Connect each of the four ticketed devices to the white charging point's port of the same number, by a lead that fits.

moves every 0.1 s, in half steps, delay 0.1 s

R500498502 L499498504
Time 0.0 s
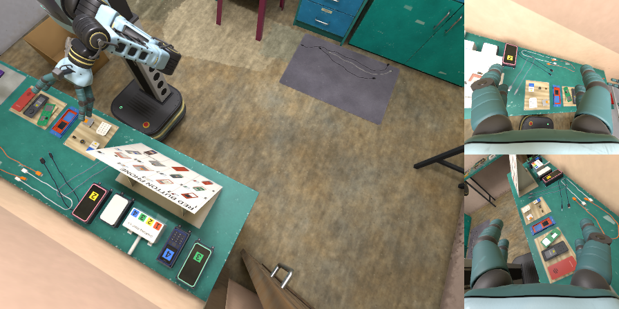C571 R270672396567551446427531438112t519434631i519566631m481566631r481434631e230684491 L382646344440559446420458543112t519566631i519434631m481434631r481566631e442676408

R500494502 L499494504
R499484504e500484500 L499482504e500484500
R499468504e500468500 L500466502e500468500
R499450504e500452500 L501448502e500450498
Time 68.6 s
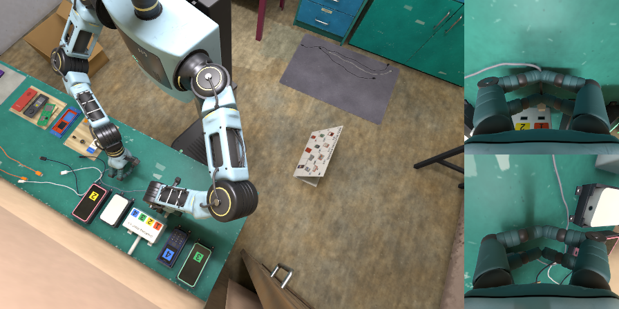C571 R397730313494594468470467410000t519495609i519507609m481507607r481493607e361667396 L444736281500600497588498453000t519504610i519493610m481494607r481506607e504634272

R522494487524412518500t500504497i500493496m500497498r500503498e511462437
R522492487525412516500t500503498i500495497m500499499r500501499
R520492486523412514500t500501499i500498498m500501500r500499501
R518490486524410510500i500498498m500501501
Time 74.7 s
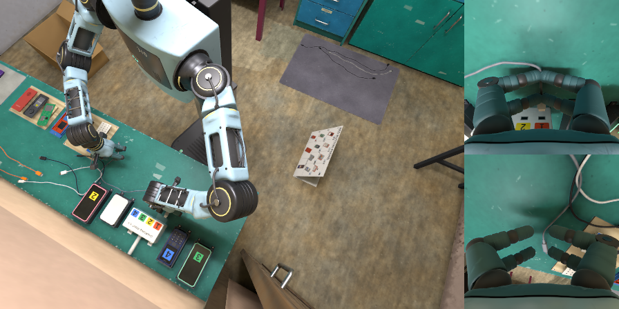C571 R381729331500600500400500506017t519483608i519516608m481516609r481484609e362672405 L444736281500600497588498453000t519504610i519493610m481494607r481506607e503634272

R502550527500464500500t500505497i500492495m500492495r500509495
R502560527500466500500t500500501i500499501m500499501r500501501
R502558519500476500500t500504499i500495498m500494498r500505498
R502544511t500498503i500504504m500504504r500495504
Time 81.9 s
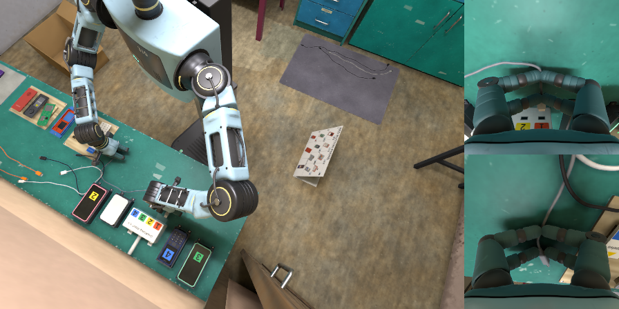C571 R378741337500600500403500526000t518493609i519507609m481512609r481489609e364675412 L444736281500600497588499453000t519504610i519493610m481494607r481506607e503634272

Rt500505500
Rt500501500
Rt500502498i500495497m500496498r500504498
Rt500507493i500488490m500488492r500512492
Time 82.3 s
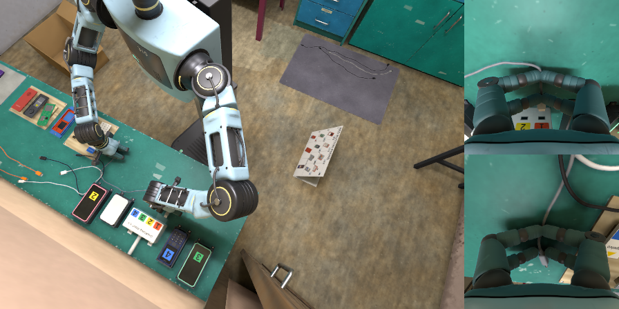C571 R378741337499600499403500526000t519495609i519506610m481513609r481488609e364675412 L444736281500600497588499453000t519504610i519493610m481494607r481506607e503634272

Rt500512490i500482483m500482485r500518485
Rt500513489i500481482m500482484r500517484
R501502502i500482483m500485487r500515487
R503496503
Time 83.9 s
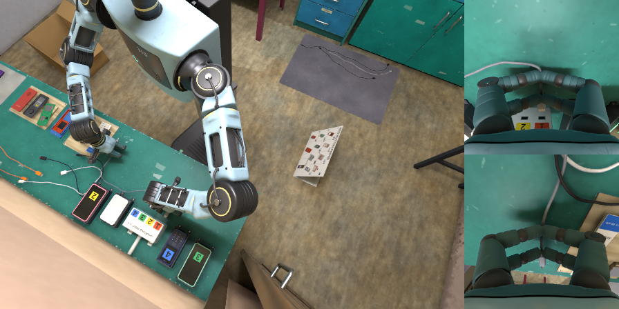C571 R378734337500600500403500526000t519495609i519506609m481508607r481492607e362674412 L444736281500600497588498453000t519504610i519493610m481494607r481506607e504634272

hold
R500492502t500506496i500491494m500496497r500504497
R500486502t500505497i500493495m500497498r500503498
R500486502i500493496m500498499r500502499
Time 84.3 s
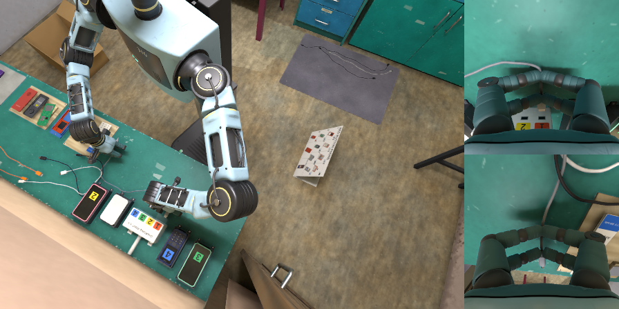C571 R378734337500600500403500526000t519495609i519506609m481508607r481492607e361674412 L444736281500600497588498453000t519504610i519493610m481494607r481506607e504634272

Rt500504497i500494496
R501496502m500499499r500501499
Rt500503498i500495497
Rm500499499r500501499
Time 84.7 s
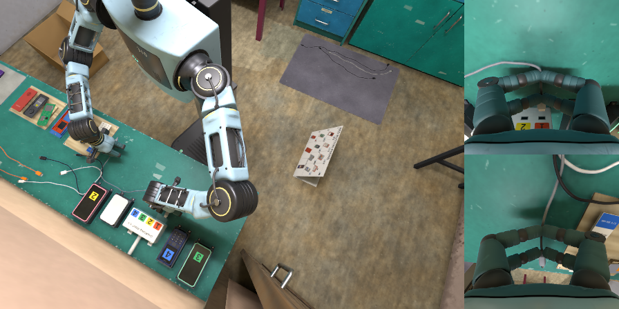C571 R378732337500600500404500526000t519495609i519506610m481509608r481491608e361673412 L444736281500600497588498453000t519504610i519493610m481494607r481506607e504634272

hold
hold
R502498499498494500500t500504498i500494496m500498499r500502499
R505498495496486501500t500504497m500497498r500503498
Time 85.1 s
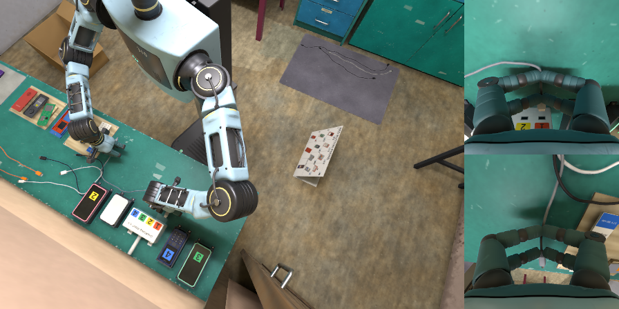C571 R378732337500600500403500526000t519495609i519506610m481509608r481491608e361673412 L444736281500600497588498453000t519504610i519493610m481494607r481506607e504634272

R514496485489468502500i500493495r500504498
R522494477485450504500t500505496i500492494m500496497r500504497
R530492468480434507500r500504497
R536490463477424511500
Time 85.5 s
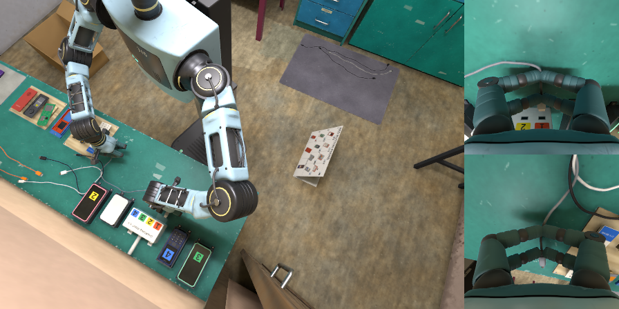C571 R381732334499600494400499507000t519495609i519506610m481509607r481492607e361673411 L444736281500600497588498453000t519504610i519493610m481494607r481506607e504634272

R538490462476418515500e489486487
R538490464475416519500
R537492466476416521500
R535492467476416523500i500492495
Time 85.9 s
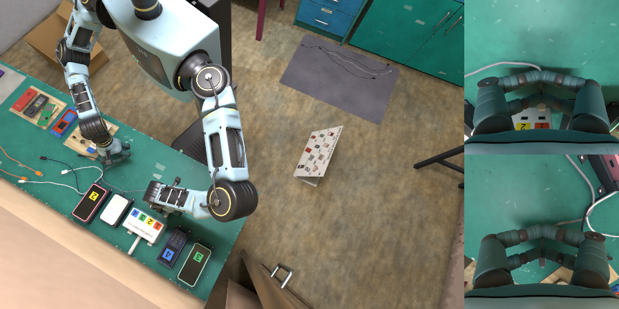C571 R387730328496598480408489463000t519495609i519506609m481509607r481492607e360671409 L444736281500600497588498453000t519504610i519493610m481494607r481506607e504634272

R535494467477416527500
R534494469476418529500
R534496469480418532500e491482477
R532496471486420532500
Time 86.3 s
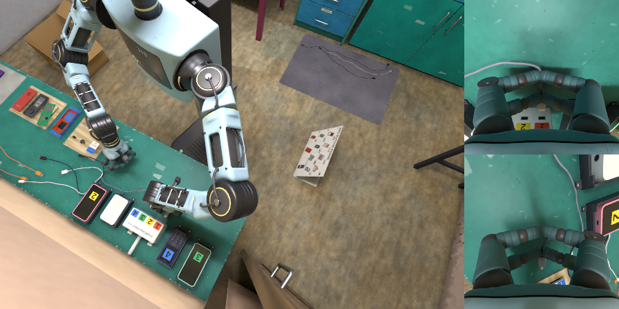C571 R392730322494594465437470428000t519495609i519506610m481509607r481492607e358670407 L444736281500600497588498453000t519504610i519493610m481494607r481506607e503634272

R531498473498420533500
R529500474511420531500
R527500474520420529500
R525498473527420525500
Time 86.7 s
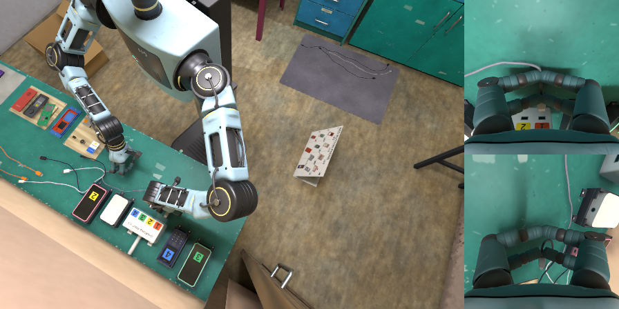C571 R397730317494592462481462410000t519495609i519506610m481509607r481492607e358666401 L444736281500600497588498453000t519504610i519493610m481494607r481506607e503634272

R523496475529418524500
R522496477530416520500
R520494476529416517500e522460427
R520494476528416513500e526460428
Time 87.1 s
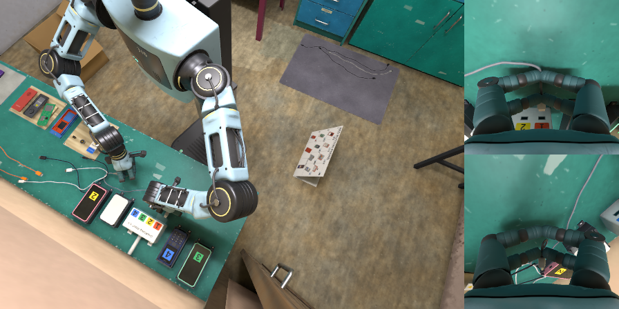C571 R401730312496597475529477407000t519495609i519506610m481509607r481492607e360661389 L444736281500600497588498453000t519504610i519493610m481494607r481506607e503634272

R519492474528414511500e533464432
R516494475527416509500e538470437
R514498475526422504500
R511508478522430503500t500503498i500495496m500499499r500501499
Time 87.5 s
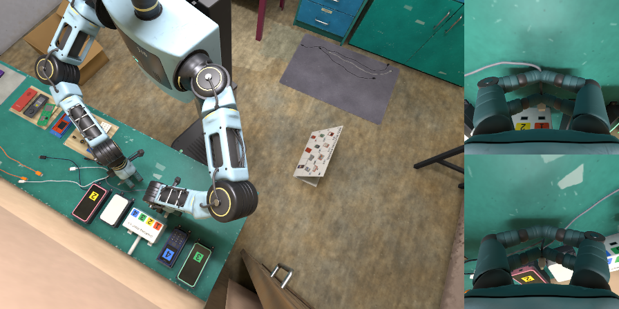C571 R404729308498599490570494429000t519495609i519506610m481509607r481492607e364655378 L444736281500600497588498453000t519504610i519493610m481494607r481506607e503634272

R508522485515450499500
R504534493508468500500
R502534499
R500524500m500498499
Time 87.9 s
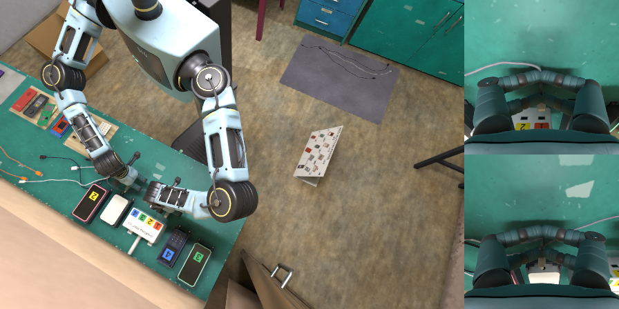C571 R405733306500600498587499450000t519495609i519506610m481509607r481491607e371654372 L444736281500600497588498453000t519504610i519493610m481494607r481506607e503634272

R501514502
hold
Rr500502500
hold
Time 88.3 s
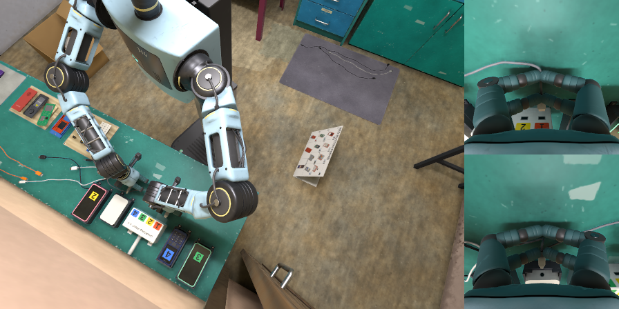C571 R405735305500600499587500451000t519495609i519506610m481509608r481491607e373655371 L444736281500600497588498453000t519504610i519493610m481494607r481506607e503634272

hold
hold
hold
R496492499505498497500 L499494498502500499500
R493484494510498494500 L496488491505500497500
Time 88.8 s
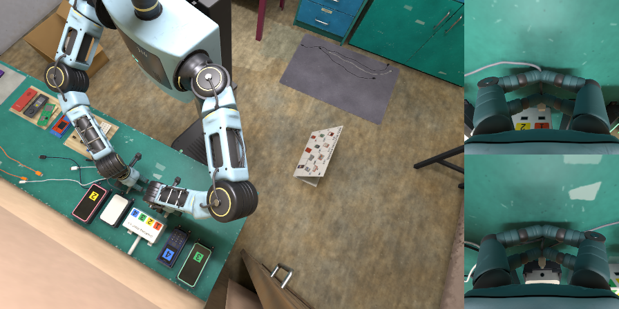C571 R405736305499600498587500451000t519495609i519506610m481509608r481492608e373655371 L444736281500600497588498453000t519504610i519493610m481494607r481506607e503634272

R492478492514498493500 L495484486509500498500
R494478490516498494500 L495484486509502498500
R496486491512498495500 L495490488
R496496493 L494496490
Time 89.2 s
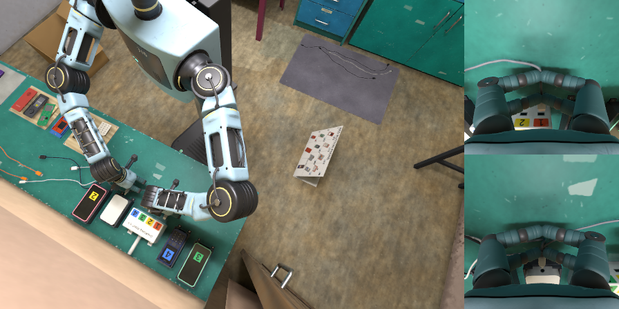C571 R404733304503600505588500452000t519495609i519506610m481509608r481492608e375654369 L444734279501600501588499453000t519504610i519493610m481494607r481506607e504633272

R495502495 L494502490
R493506494 L494504492
R494506492 L494506492
R496506493 L496506493
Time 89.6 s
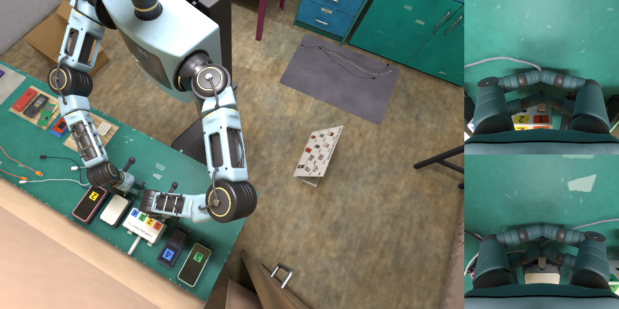C571 R403733303504600508588500453000t519495609i519506610m481509608r481492608e378654367 L443734277502600502588500452000t519504610i519493610m481494607r481506607e503633272

hold
R499500498 L499500498
R497498497 L497498497t500491493i500513490m500507495r500493495
R497496497 L497496495t500490492i500515488m500509493r500491493
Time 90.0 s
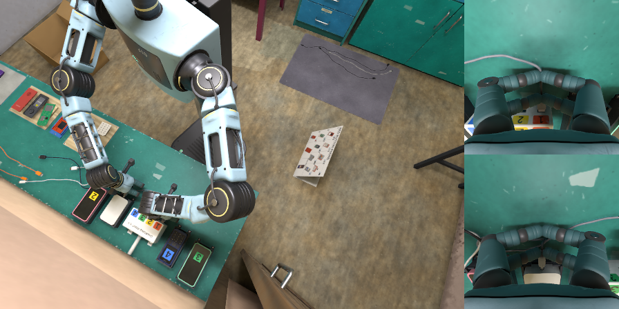C571 R403734301504600508588500453000t519495609i519506610m481509608r481492608e379654367 L442735277502600502588500452000t519504610i519493610m481494607r481506607e502633272

R497496497 Lm500508493r500492493
Lm500509493r500491493
Rt500504498i500494496m500497498r500502498 Lt500489490i500517486m500511491r500490491
Rt500504497i500493495r500503498 Lt500488489i500518483m500512489r500488489
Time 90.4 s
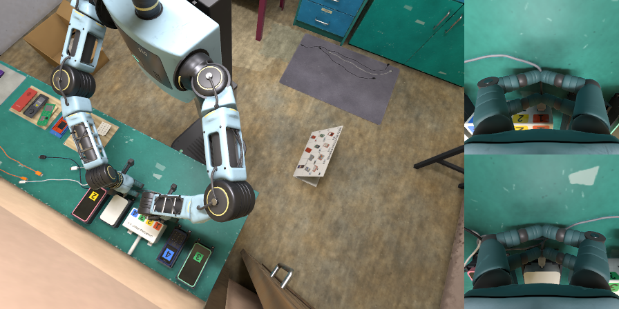C571 R403733301504600508588500453000t519495609i519506610m481509608r481492608e380654366 L442735276502600502588500452000t519504610i519493610m481494607r481506607e502633272

Rt500505497i500492495m500496498 Lt500487487i500520481m500514487r500486487
Rt500504497i500493495m500497498 Lt500486486i500521479m500515485r500485485
Rt500503498i500495496m500498499r500501499 L498498500
hold
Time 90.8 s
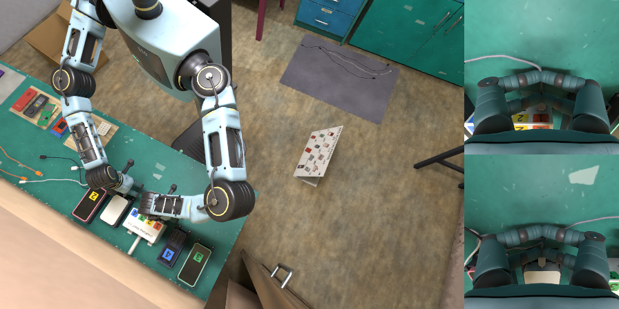C571 R403733301504600508588500453000t519495609i519506610m481509608r481492607e380654366 L442735276502600502588500452000t519504610i519493610m481494607r481506607e502633272

L497498497
R497500497i500494496r500502499 L495498495
R493500494t500504497 L493498488
R491500487i500493495m500497498r500503498 L488498481
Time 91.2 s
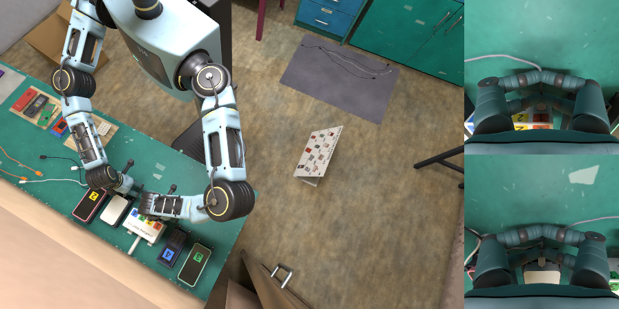C571 R402733301504600508588500453000t519495609i519506610m481509608r481491608e380654366 L442735276502600502588500452000t519504610i519493610m481494607r481506607e501633272

R488500483t500505497i500492495r500504498 L486498474
R485500478i500492494m500496497r500504497 L484498473
R484500473t500505497i500491494m500495497r500505497 L484498471
R482500471t500506496i500491493m500494496r500506496 L484496471
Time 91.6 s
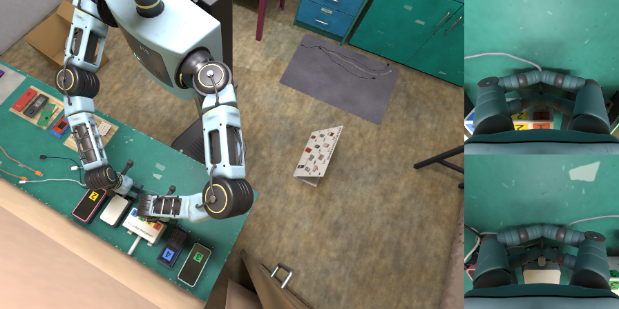C571 R402733300504600508588500453000t519495609i519506610m481509608r481491608e383654365 L441735275502600502588499452000t519504610i519493610m481494608r481506607e500634272

R482500471i500490493
R483500475t500506495i500489492m500493495r500507495
R483498475t500507495
Ri500488491m500492494r500508494
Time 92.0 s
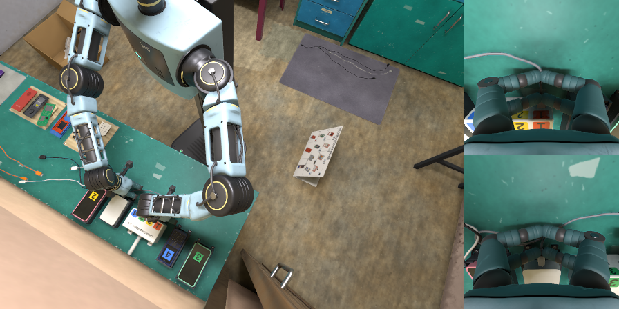C571 R402733299504600507588500453000t519496609i519506610m481508608r481491608e386653364 L441734275502600502588499452000t519504610i519493610m481494608r481506607e500634272

Rt500507494m500492493r500509493
Rt500508494i500487490m500491493r500510493
Ri500487489m500491492r500510492
Rt500508494i500486489m500490492r500511492
Rt500509493i500486488m500490491r500511491
Ri500485488r500512491
Rt500510492i500485487m500489490r500512490
Rr500513490
Ri500484486m500488489r500513489
R482504473t500508493i500486489m500491492r500510492 L483500469
R482502473t500507496i500489492m500494495r500508495
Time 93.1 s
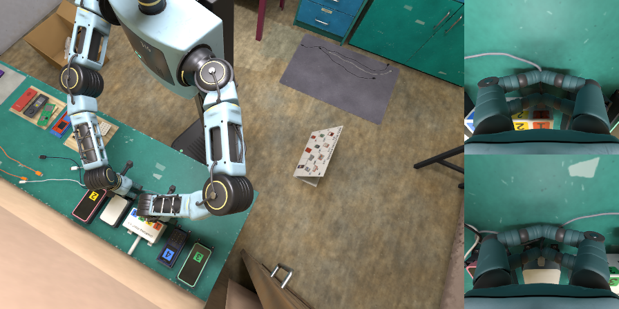C571 R402733299504600507588500453000t519496609i519506609m481507608r481492608e386653363 L441734275502600502588499452000t519504610i519493610m481494608r481506607e499634272

R482498473t500505497i500492495m500497497r500505497 L483498469
Rt500503499i500494497m500499499r500502499 L483496469
Rt500504497i500494496r500503498
Ri500493495m500497498r500504497
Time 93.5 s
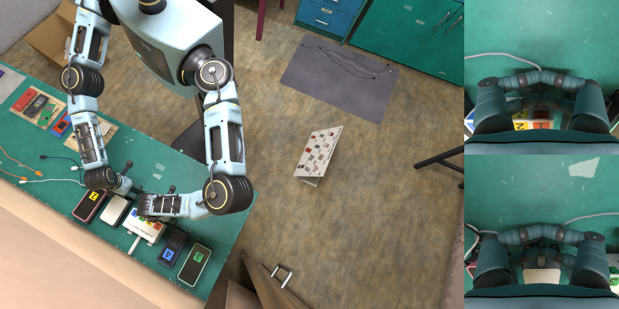C571 R402732299504600507588500453000t519495610i519506610m481508608r481491609e386653363 L441734275502600502588499452000t519504610i519493610m481494608r481506607e499634272

Rt500505496i500492494m500496497r500505496 Lm500516484
Ri500491493m500494495r500507495
Rt500506496r500509494
Rt500504497i500493495m500495496r500506496
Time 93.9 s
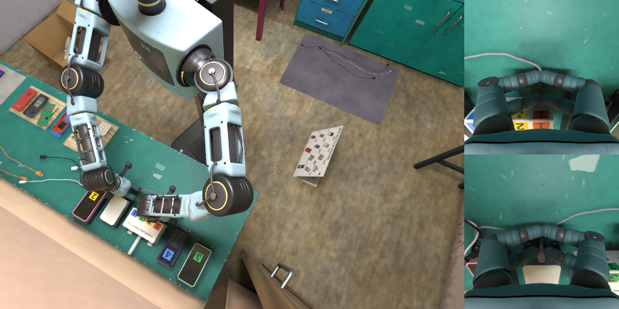C571 R401732297504600506588500453000t519495610i519506611m481511610r481488610e387653363 L441734275502600502588499452000t519504610i519493610m481494608r481506607e499634272

Rt500502498i500496497m500497498r500504497
R494502492t500501498i500497497 L486498474e492492498
R497502497 L488498481
R501504504 L494498490
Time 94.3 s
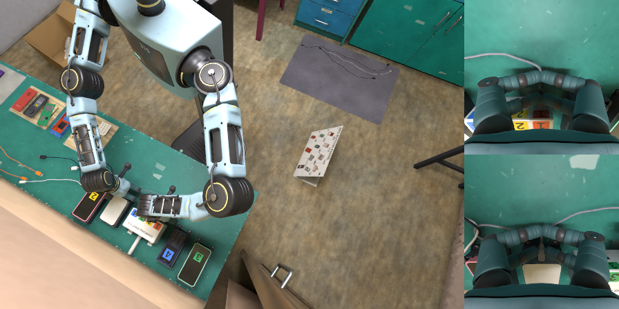C571 R401732297504600507588500453000t519495610i519507610m481511610r481488610e387652363 L441734274502600502588499452000t519504610i519493610m481493609r481506607e500634272

R503504511i500497497 L500498502
R503502511 L501498504
Rt500501498i500498497 L502498507r500486486
R501498506t500501499 L501498504
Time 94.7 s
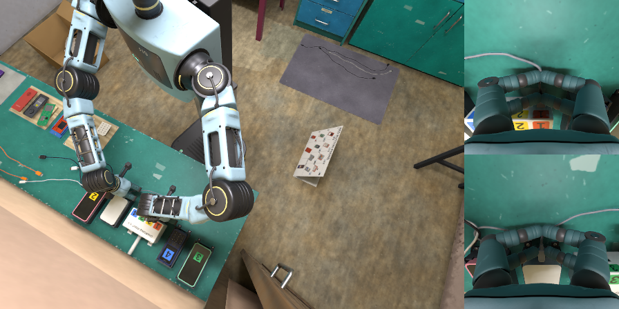C571 R401733297504600508588500453000t519495609i519507610m481511610r481488610e383653364 L441734275501600502588500452000t519504610i519493610m481493609r481506607e501633271

R501498504i500498498 L500498502
R500498502t500501499 Lt500486487i500520480m500516484r500486487
Lt500488490i500517485m500512488r500490491
L500498502
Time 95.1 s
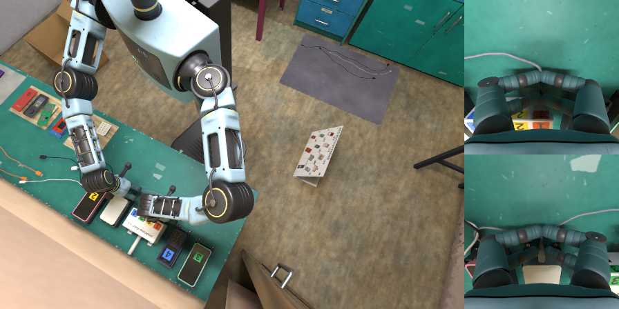C571 R401733298504600508588500453000t519494609i519507609m481511610r481488610e383653364 L441734275502600502588500452000t519504610i519493610m481493609r481506607e501633272

Lt500491492i500514489m500509492r500493494
Rt500500499 Lt500492494i500512491m500507494r500495496
hold
Rt500499500i500499499m500497498 Lt500493494i500511491m500506494r500496496
Rt500493501i500506500m500502498r500499498 Lt500501497i500503495m500499497r500502499
Rt500485501i500515500m500508499r500493499 Lt500512499i500491498m500490500r500512502
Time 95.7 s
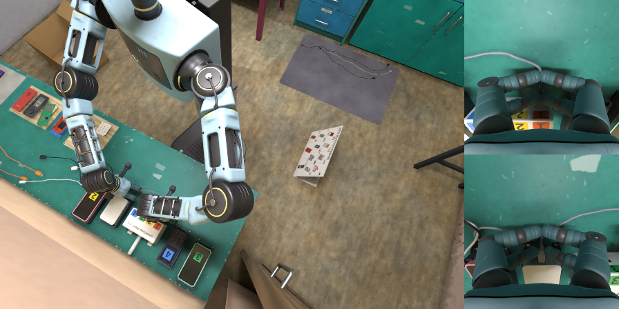C571 R401733298504600508588500453000t519493608i519507609m481511610r481488610e383653364 L441734275502600502588500452000t519504610i519493610m481493608r481506607e501633272

Rt500483500i500517500m500510499r500490499 Lt500516499i500485499m500485501r500516503
Rt500488500m500509500
Rt500495500 Lt500509500
Ri500502500
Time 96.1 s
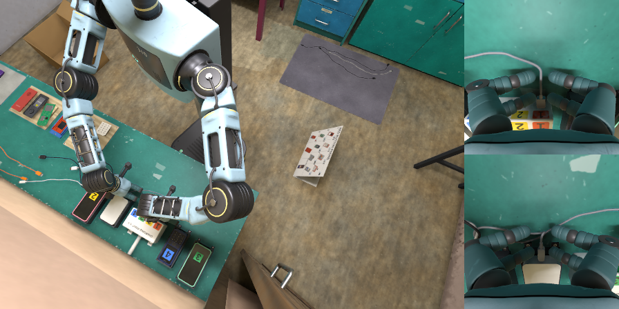C571 R401733298504600508588500453028t519477609i519522609m481520609r481480609e383653364 L441734275502600502588500452019t519518609i519482609m481482609r481518609e501633272

Rt500501500
R499496504i500499500 L500496502
R499492504 L500492502
R499484504 L499484504
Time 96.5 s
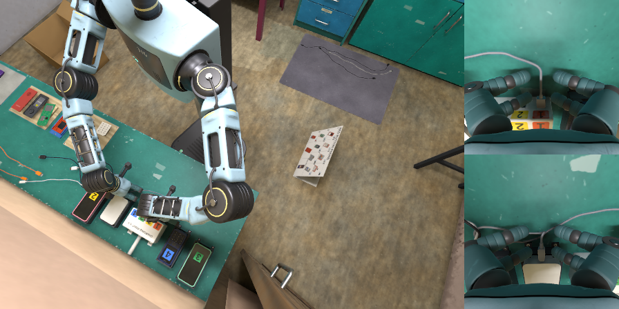C571 R401733298504600508588500453031t519477609i519523609m481522609r481478609e383653365 L441734275502600502588500452028t519522609i519478609m481478609r481522609e501633272

R499472506500502500500t500501500i500499500 L499472506
R490462516500506502500 L492462515501506502500
R473458535496516507500e432482527 L478458532500516508500
R453462559493528513500 L458462556501528513500
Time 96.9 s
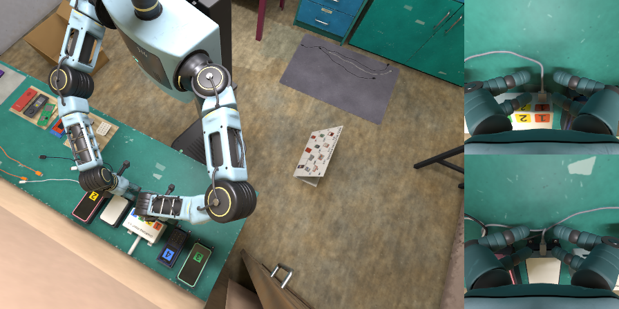C571 R400728299503600508587501451029t519478609i519523609m481522609r481478609e380652365 L441730276501600502587500451028t519522609i519478609m481478609r481522609e502631272

R430474586489542518500 L437470581500544518500e472494495
R413482604487552521500 L420478600498554524500e454502495
R402486616484558523500 L413482613497560528500e441504496
R399488620482560522500 L408484616495564530500
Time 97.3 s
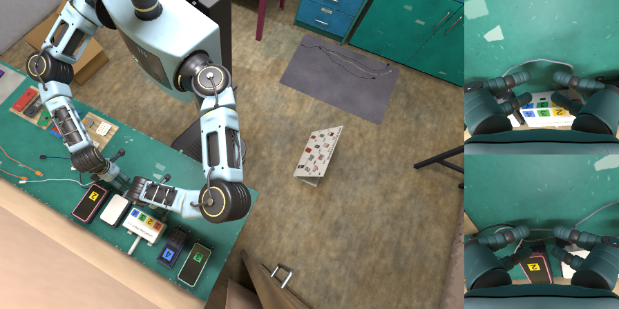C571 R388724311494600501574505432029t519478609i519522609m481522609r481478609e363649376 L430725288491600503572508431028t519522609i519478609m481478609r481522609e499630271

R399488620481560520500 L408486618493564529500
R399490620479560520500 L406488617491564531500
R397490617477560519500 L403488619488564532500
R396490617475560519500 L402486616486562532500e403516518
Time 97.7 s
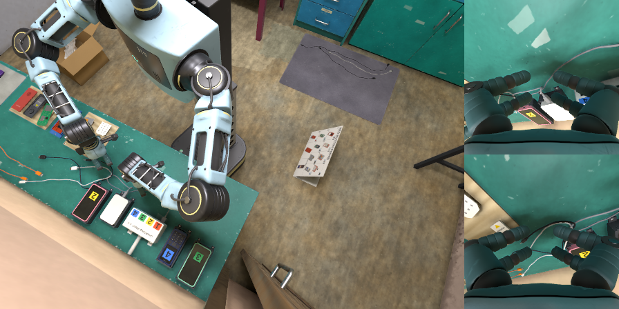C571 R371722330481598493547503412029t519478609i519522609m481522609r481478609e348647396 L414723306476597504541514410028t519522609i519478609m481478609r481522609e487632271

R394488616473560518500 L402486616484562533500
R394486616471558518500e480472643 L400486616482560533500
R394486616469556517500e492468644 L400486616480560532500
R394486614467556517500e504464643 L398486615475560533500
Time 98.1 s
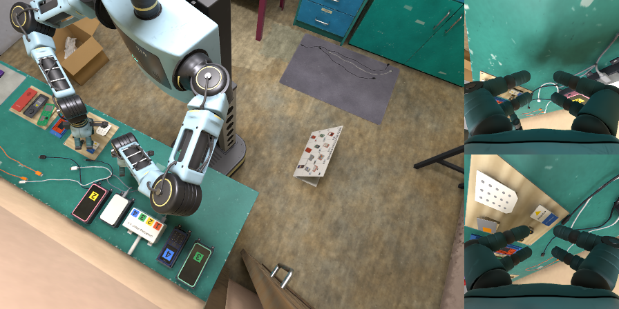C571 R353720348469594486515491402029t519478609i519522609m481522609r481478609e342645419 L398721325462592506506509401028t519522609i519478609m481478609r481522609e471635275

R394486614464556514500 L398486615473558535500
R395484610464552514500 L399484611471556534500
R400484605464548512500 L405484604472550532500
R416484591469540509500 L419486589475544527500
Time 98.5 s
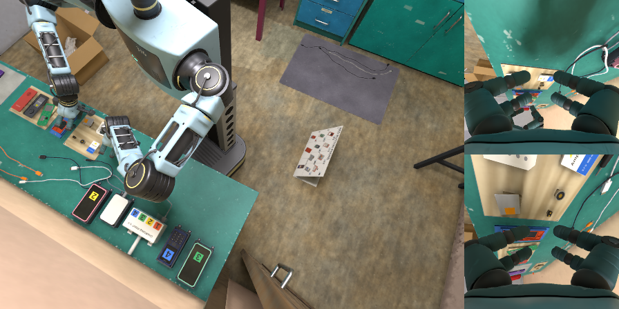C571 R335718366457588479487471405029t519478609i519522609m481522609r481478609e344639443 L380719343448585507473492404028t519522609i519478609m481478609r481522609e454638284

R439488565476530506500 L441490566483530520500
R465492541485518504500 L464492539488520514500
R483494519 L484496517
L495498505
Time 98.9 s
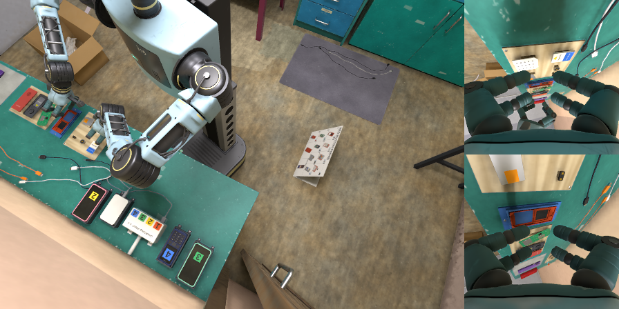C571 R325716377450583475473458413029t519478609i519522609m481522609r481478609e349633456 L370717354441580509459479411028t519522609i519478609m481478609r481522609e444639293

hold
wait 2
L502498500
R504500499
R505500497 L503498497
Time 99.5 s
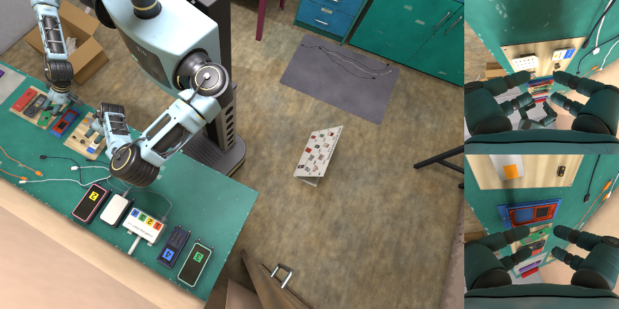C571 R325716377450583475472457414029t519478609i519522609m481522609r481478609e349633457 L370717354440580509458478412028t519522609i519478609m481478609r481522609e443640294

hold
R504498499
hold
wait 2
B502497507
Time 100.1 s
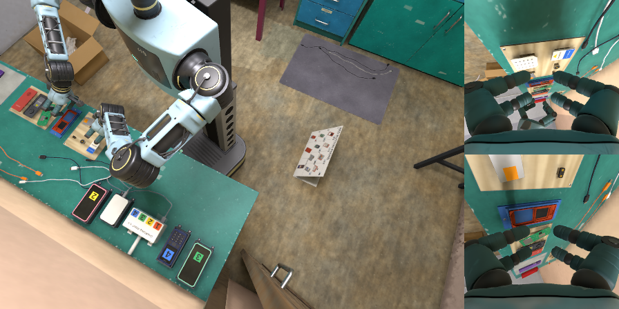C571 R325716377450583475472457414029t519478609i519522609m481522609r481478609e349633457 L370717354440580509458478412028t519522609i519478609m481478609r481522609e443640294

B505491521
B510483538
B514477552
B518472562
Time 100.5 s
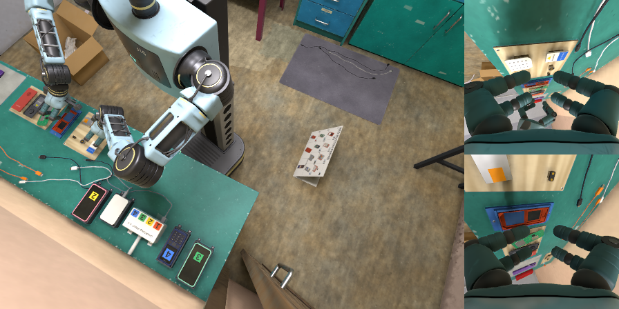C571 R323716370451583472478457412029t519478609i519522609m481522609r481478609e342633451 L369717349440580505463478410028t519522609i519478609m481478609r481522609e445640294

B519470567
B519471567
L506498501 B517473561
B514477552
